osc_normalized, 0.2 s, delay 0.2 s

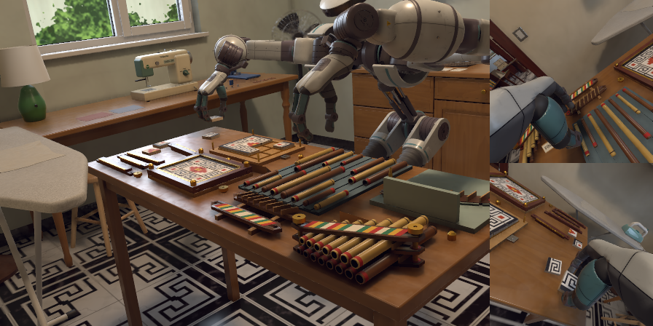R 638 -296 872, 1 0 -100, 100 -1 1, 46, tips 21 25 154, 30 90 155, 5 91 155. L 816 506 978, 1 0 -100, -100 -1 -1, 58, tips 22 -19 153, 30 -97 155, 6 -97 155. Base. Camera 1543 1336 1265, -50 -81 -31, -82 56 -10

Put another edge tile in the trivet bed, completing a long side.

[-0.004, 0.317, 0.006, -0.004, 0.001, 0.025, 0.49, 0.000, 0.000, 0.000, 0.000, 0.000, 0.000, 0.000, 0.000, 0.000, 0.000, 0.000, 0.000, 0.000, 0.000, 0.000, 0.03, 0.000, 0.000, 0.000, 0.000, 0.000, 0.000, 0.000, 0.000, 0.000, 0.000, 0.000, 0.000]
